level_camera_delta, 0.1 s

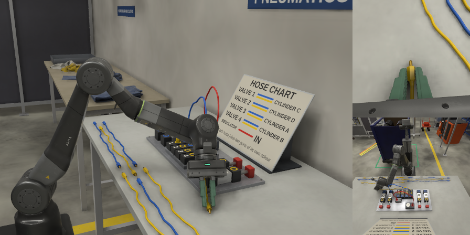R 102 529 881, 5 82 -57, -100 0 -9, 13. Base. Camera 551, 0 30 95, 100 -2 0

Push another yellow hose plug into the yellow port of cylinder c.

R501495502501500500487 B500500500
